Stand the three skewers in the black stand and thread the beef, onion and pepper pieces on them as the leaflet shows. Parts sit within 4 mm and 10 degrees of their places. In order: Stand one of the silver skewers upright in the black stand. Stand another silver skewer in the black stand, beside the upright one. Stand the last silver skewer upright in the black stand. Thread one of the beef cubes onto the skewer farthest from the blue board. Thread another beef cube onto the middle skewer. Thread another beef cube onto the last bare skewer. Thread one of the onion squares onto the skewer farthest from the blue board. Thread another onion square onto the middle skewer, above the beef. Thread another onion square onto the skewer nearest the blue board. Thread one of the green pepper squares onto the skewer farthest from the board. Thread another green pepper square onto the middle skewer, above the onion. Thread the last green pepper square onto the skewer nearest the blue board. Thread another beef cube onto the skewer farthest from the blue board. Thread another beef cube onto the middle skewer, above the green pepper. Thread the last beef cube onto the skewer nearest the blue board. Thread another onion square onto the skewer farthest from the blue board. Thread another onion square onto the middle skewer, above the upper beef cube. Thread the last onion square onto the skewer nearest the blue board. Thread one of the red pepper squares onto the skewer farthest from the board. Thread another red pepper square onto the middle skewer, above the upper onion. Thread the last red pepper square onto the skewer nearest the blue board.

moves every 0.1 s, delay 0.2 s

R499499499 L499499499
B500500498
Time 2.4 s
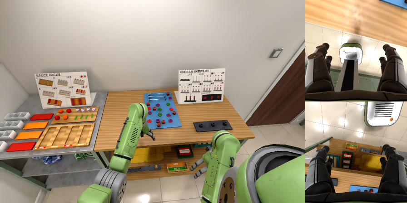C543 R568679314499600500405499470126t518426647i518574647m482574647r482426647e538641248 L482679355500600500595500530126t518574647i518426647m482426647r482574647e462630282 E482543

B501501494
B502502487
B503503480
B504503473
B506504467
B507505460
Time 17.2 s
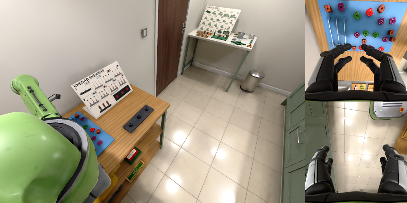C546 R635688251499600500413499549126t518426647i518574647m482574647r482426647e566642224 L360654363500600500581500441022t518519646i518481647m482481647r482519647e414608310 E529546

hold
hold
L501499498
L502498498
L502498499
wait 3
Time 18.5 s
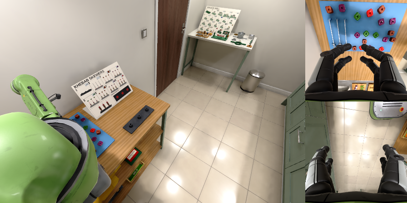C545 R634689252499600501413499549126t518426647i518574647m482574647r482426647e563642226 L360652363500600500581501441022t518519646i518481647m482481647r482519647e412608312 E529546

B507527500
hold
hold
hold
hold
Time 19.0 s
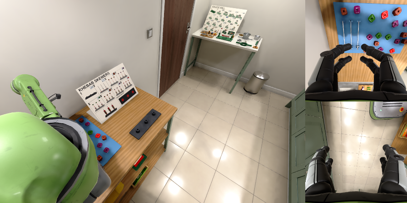C546 R638687249500600499413501549126t518426647i518574647m482574647r482426647e570642220 L363655361501600499581499441022t518519646i518481647m482481647r482519647e419608306 E529546

hold
hold
hold
hold
hold
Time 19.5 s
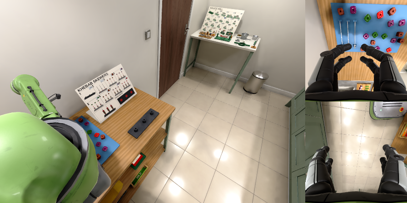C546 R635688251499600500413499549126t518426647i518574647m482574647r482426647e565642224 L361654363500600500581500441022t518519646i518481647m482481647r482519647e414608310 E529546

hold
hold
R501502498 L502500498
R499506500e499506500 L499507500e499506501
R498512501e500514500 L498514500e499513501
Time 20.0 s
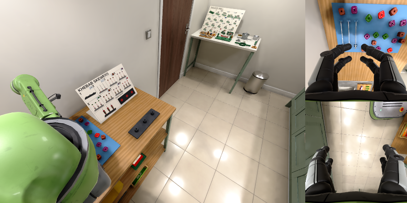C546 R635689251499600500413499549126t518426647i518574647m482574647r482426647e565642224 L361653363500600500581500441022t518519646i518481647m482481647r482519647e414608310 E529546

R499519500e500520500 L499520499e500519500
R500524499e499522500 L500524499e500522500
R501526498e499523500 L501525498e500524500
R501525498e499523500 L501522498e500524500
R501524498e500523500 L501522498e500524500
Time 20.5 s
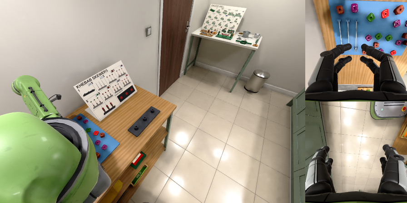C546 R635690251499600500413500549126t518426647i518574647m482574647r482426647e566643223 L361655362500600500581499441022t518519646i518481647m482481647r482519647e415609310 E529546

R500523499e500523500 L500521498e500523500
R500523499e500523500 L500522499e500523500
R500523499e500523500 L500522499e500523501
R500522499e500523500 L501522499e500523500
R500522499e500523500 L501521498e500522500
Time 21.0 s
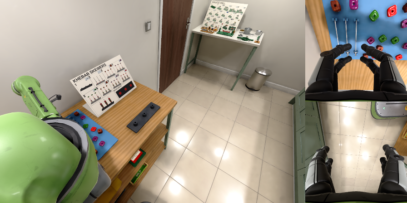C546 R635690251499600500413499549126t518426647i518574647m482574647r482426647e565643223 L361655363500600500581500441022t518519646i518481647m482481647r482519647e415609310 E529546

R501521499e500523500 L501520498e500522500
R501520499e500522500 L500519499e499521501
R500517499e501521500 L500516499e499519501
R500511499e500515500 L500510499e499513501
R500504499
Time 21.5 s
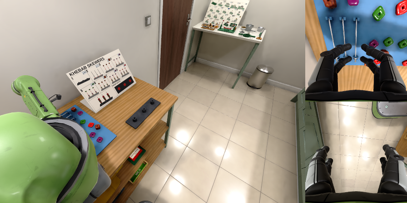C546 R635689251500600500413500548126t518426647i518574647m482574647r482426647e565643224 L361654363500600500581500441022t518519646i518481647m482481647r482519647e414608310 E529546

hold
hold
hold
hold
L501507499
L501515499
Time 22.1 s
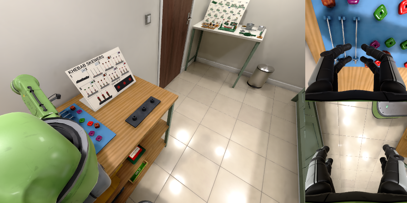C546 R635688251499600500413499549126t518426647i518574647m482574647r482426647e566642224 L361654363500600500581500441022t518519646i518481647m482481647r482519647e414608310 E529546

L501519498
L500517499
L500510499
L501503499
hold
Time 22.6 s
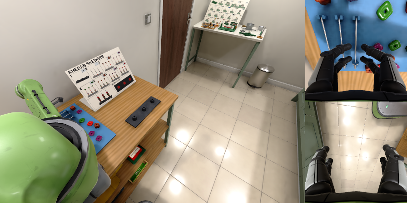C546 R635688251499600500413499549126t518426647i518574647m482574647r482426647e566642224 L361662363501600500581499441022t518519646i518481647m482481647r482519647e415612309 E529546

hold
hold
hold
L499500498
hold
hold
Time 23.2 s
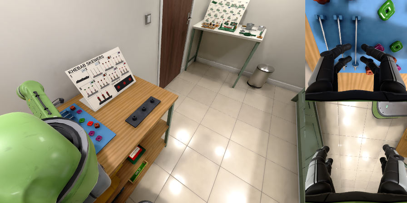C546 R635688251499600500413499549126t518426647i518574647m482574647r482426647e565642224 L361662363500600500581500441022t518519646i518481647m482481647r482519647e415612309 E529546

hold
L500507499
L500514500500499501500
L500513500
L500506500
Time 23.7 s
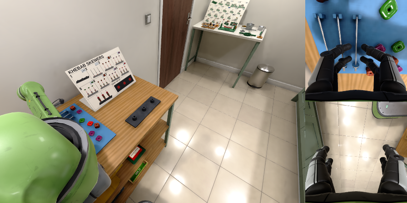C546 R635688251499600500413499549126t518426647i518574647m482574647r482426647e565642224 L361665363500600500581500442022t518519646i518481647m482481647r482519647e415613309 E529546

L501503499501500500500
L501502498
hold
hold
hold
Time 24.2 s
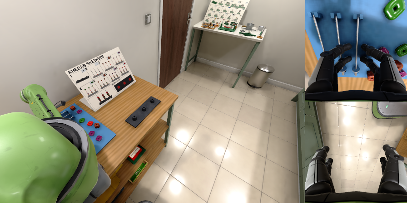C546 R635688251499600500413499549126t518426647i518574647m482574647r482426647e565642224 L360667363499600501581501442022t518519646i518481646m482481646r482518646e415614309 E529546

L501498498t500496500i500505500m500505500r500496500
R500500499 L501494498
Lt500496500m500505500r500496500
L501497499t500496500i500505500m500505500r500496500
Lt500496500i500505500m500505500r500496500
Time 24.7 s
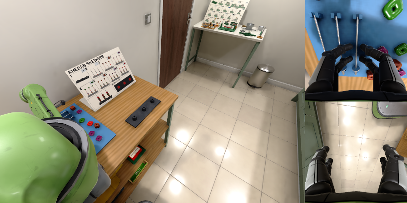C546 R635688251499600500413500549126t518426647i518574647m482574647r482426647e566642224 L361666363500600500581501442014t518515646i518485646m482485647r482515646e416614309 E529546

Lt500496500i500505500m500505500r500496500
L500499498t500496500i500505500m500505500r500496500
Lt500496500i500505500m500505500r500496500
Lt500496500i500505500m500505500r500496500
Lt500501500i500501500m500501500r500495500
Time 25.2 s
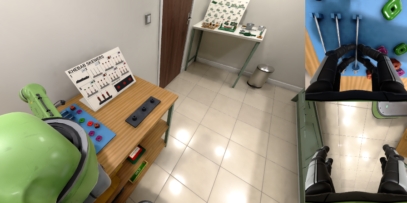C546 R635688251499600500413499549126t518426647i518574647m482574647r482426647e566643224 L361666363500600500581500442002t518510647i518492647m482492647r482510647e416614309 E529546

L501499499t500497498i500505497m500505497r500496498
L501499499t500495498i500508496m500508496r500494497
L501497499t500495498
L501495499i500507497
L501493498
L500492498m500507497
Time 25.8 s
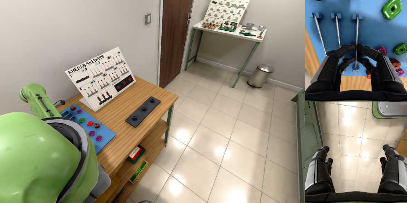C546 R635688251499600500413500549126t518426647i518574647m482574647r482426647e566642224 L361665363500600500581500442000t518509646i518493646m482492647r482509646e416614309 E529546

Lr500494497
L500497499
hold
hold
L500495499
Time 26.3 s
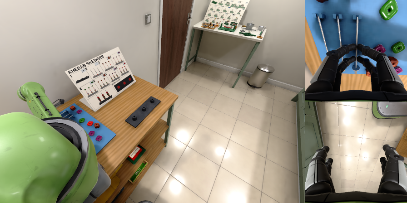C546 R635688251499600500413499549126t518426647i518574647m482574647r482426647e566643224 L361663363500600500581500442000t518509646i518493646m482493646r482509646e415613309 E529546

L502490499
L511485502502500498500
L522484506505501496500
L537483512508501493500
L549484517511501490500
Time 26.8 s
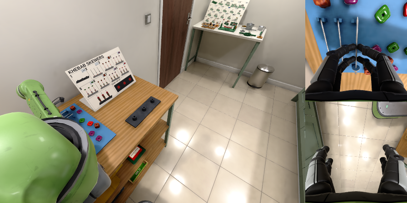C546 R635688251500600500413500549126t518426647i518574647m482574647r482426647e566643224 L365659364502600504581500441000t518509646i518493646m482493646r482509646e417612308 E529546

L556485519513502488500e519507490
L558486520515502486500e519511490
Re500500500 L558487519516502485500e519511487
L558488519517503484500
L558489520517503484500
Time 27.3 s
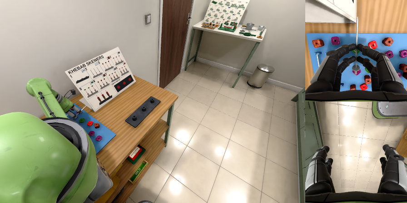C546 R635689251499600500413500549126t518426647i518574647m482574647r482426647e565643224 L394651375522594527579499439000t518509646i518493646m482493646r482509646e428617303 E529546

L559489520517503483500
L559490520518503483500
L559491520519502483500
L559491520519502483500
L559492520519503483500
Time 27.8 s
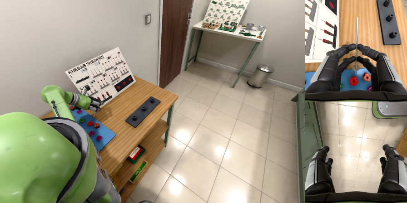C546 R635689251499600500413499549126t518426647i518574647m482574647r482426647e565643224 L425646386547572551576496435000t518509646i518493646m482493646r482509646e438625295 E529546

L559493521519503484500
L559493521518502484500
L558494521518502484500
L559494521517502485500
L559495520516502486500
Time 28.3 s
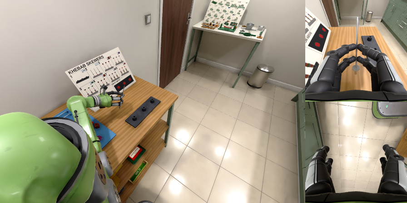C546 R635689251499600500413499549126t518426647i518574647m482574647r482426647e565643224 L456641398566537566571497430000t518509646i518493646m482493646r482509646e448634289 E529546

L559496520516501486500
L558498521515501487500
L556498521512501489500
L548498517508500494500
L537499512
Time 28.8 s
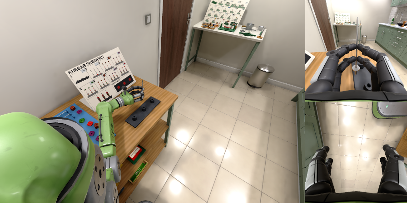C546 R635689251499600500413499549126t518426647i518574647m482574647r482426647e565643224 L487638410573504568568499427000t518509646i518493646m482493646r482509646e456639291 E529546

L521499506501500499500
hold
hold
hold
hold
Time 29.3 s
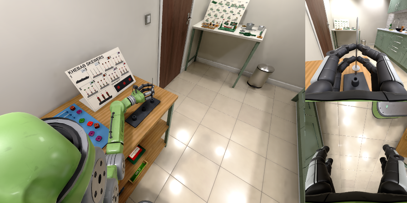C546 R635689251499600500413499549126t518426647i518574647m482574647r482426647e565643224 L497638413573500568568500427000t518509646i518493646m482493646r482509646e458639293 E529546

hold
L500499500
L499499501
hold
hold
hold
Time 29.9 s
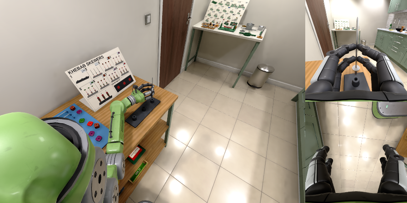C546 R635689251499600500413499549126t518426647i518574647m482574647r482426647e565643224 L497638414573500568568500427000t518509646i518493646m482493646r482509646e458639294 E529546

L499507498
L499513497501500500500
L499514498
L499510499
L499507499
